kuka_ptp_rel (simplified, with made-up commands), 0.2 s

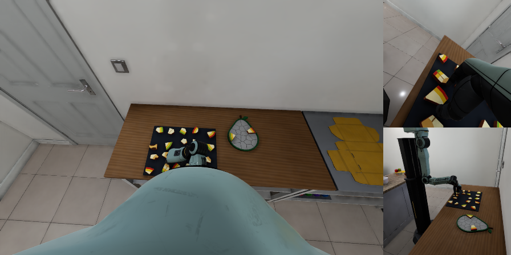R joints 1 -8 109 37 -95 -79, 399 118 899, 0 0 -100, 13 99 0, 35, tips 19 19 148, 19 93 150, 8 53 90, -14 49 80. Torso joints 795. Base. Camera 100 5 1762, 55 4 -83, 7 -100 0

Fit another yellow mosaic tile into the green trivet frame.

PTP_REL {A1 -0.01, A2 -0.14, A3 -0.88, A4 -0.06, A5 0.82, A6 -0.61}
GRIP(34.3)
